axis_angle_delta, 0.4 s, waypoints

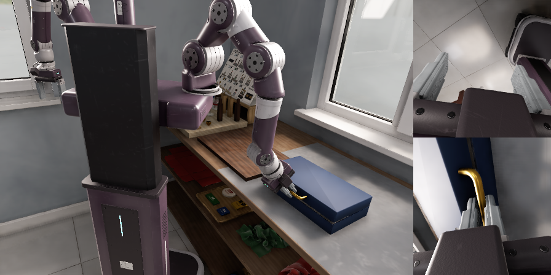R 33 -513 70, 37 -52 -77, -53 56 -63, 13. L 202 517 258, 0 0 -100, 0 -100 0, 94. Base. Camera -825 -400 645, 89 19 -42, 22 -97 3

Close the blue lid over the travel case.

right position: 0.0 0.0 -0.6; rotation: 0.49 0.87 -0.12 0.1; gripper: 1.2
left position: 0.0 0.0 0.0; rotation: 0.16 0.98 0.13 0.1
base: 0.0 0.0 0.0
